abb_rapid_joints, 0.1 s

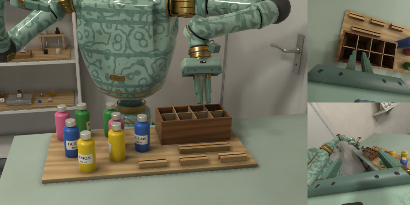R joints 54 30 -12 119 -97 91 -38, 412 -85 1226, -2 98 -18, 98 -2 -19, 110. L joints 107 83 -112 139 -156 92 59, 410 369 963, 45 19 -87, 41 -91 1, 16. Torso joints 316. Base. Camera 1441 506 1370, -89 -25 -38, -27 96 1
T_ROB_R: MoveAbsJ [54.0,30.1,-11.6,118.8,-97.4,91.4,-38.0], vmax, fine, tool0;
T_ROB_R: g_MoveTo 110.0;
T_ROB_L: MoveAbsJ [107.5,83.3,-112.1,138.9,-155.8,91.7,59.0], vmax, fine, tool0;
T_ROB_L: g_MoveTo 15.9;
Set_torso [315.5];
Set_base [0.0,0.0,0.0];

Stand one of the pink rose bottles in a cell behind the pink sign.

T_ROB_R: MoveAbsJ [53.9,30.1,-11.6,118.7,-97.4,91.4,-38.1], vmax, fine, tool0;
T_ROB_L: MoveAbsJ [109.7,75.1,-108.2,136.3,-150.8,95.0,56.7], vmax, fine, tool0;
T_ROB_L: g_MoveTo 41.9;
